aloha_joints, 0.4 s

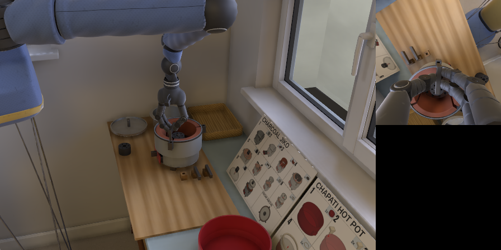R joints 95 31 -121 112 -62 -7 36, 652 -133 994, 0 0 -100, -68 73 0, 6, tips 0 -14 176, 15 14 178, -15 14 178. Torso joints 930. Camera -96 -1410 1847, 47 73 -50, 84 -54 1
[1.657, 0.539, -2.114, 1.959, -1.083, -0.115, 0.624, 0.04, 0.000, -0.014, 0.176, 0.015, 0.014, 0.178, -0.015, 0.014, 0.178, 0.930]

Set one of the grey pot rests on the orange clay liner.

[1.648, 0.540, -2.114, 1.941, -1.076, -0.095, 0.591, 0.00, 0.000, 0.009, 0.164, 0.015, -0.004, 0.169, -0.015, -0.004, 0.169, 0.930]
